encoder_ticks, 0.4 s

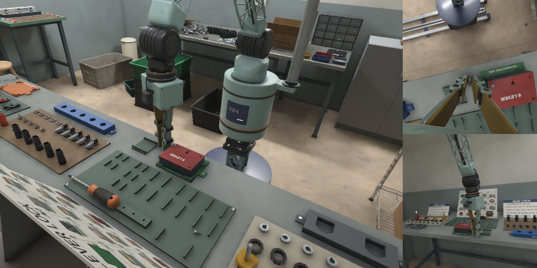R joints 3 35 117 0 28 -161, 702 -36 873, 0 0 -100, 37 93 0, 17. Torso joints 69. Base. Camera 1243 420 1386, -72 -41 -56, -52 85 5
2082,2446,3374,2046,2372,214,17,69,0,0,2048

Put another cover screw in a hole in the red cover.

2084,2446,3378,2054,2364,201,0,69,0,0,2048
